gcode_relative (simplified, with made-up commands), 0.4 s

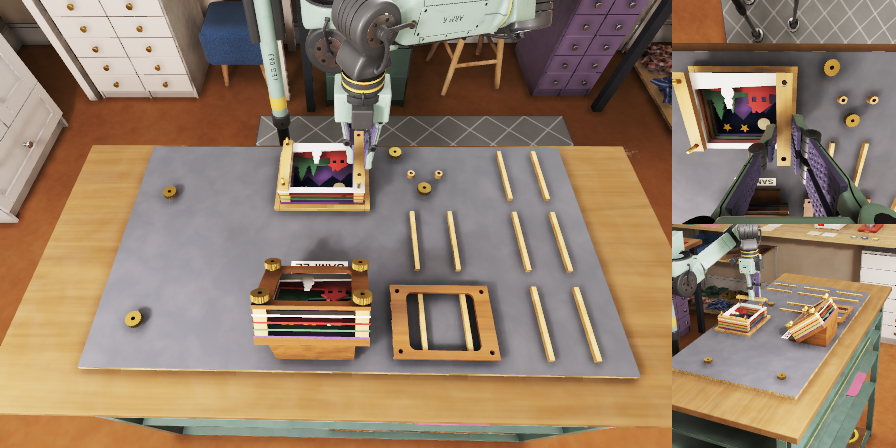R 531 -24 967, 3 -1 -100, 24 97 0, 17. Base. Camera 997 -160 1508, -52 10 -85, 22 98 -2

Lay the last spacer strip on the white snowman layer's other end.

G91 G1 X0.1 Y0.4 Z-9.1 A0.0 B-0.6 C0.0 S11.6
